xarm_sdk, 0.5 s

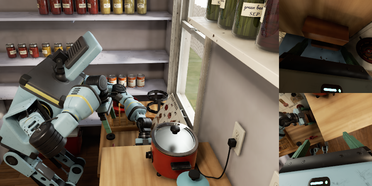R 442 -234 370, 26 0 -97, 0 -100 0, 110. L 605 -109 42, 10 -64 -76, 99 15 0, 110. Base. Camera 638 -1146 1004, -6 89 -46, 100 8 1
right.set_servo_cartesian([442.3, -234.0, 369.6, 179.8, -14.9, 0.1])
right.set_gripper_position(850)
left.set_servo_cartesian([604.8, -108.7, 41.7, -179.9, 40.5, 98.6])
left.set_gripper_position(850)
base.move(0.0, 0.0, 0.0)

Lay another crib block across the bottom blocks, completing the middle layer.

right.set_servo_cartesian([442.3, -233.9, 369.7, 179.8, -14.9, 0.1])
left.set_servo_cartesian([606.0, -108.5, 31.1, -180.1, 40.6, 98.5])
base.move(0.0, 0.1, 0.0)
